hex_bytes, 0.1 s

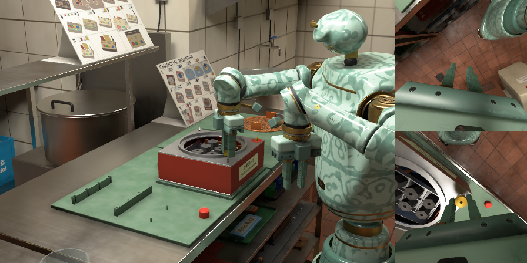R 87 559 1458, 0 100 0, 37 0 -93, 26. L 229 529 1157, 0 100 0, 96 0 27, 25. Base. Camera 1567, 0 32 95, 100 1 0

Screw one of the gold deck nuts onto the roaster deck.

802801811800800800D18800800800800800800C4B800800800
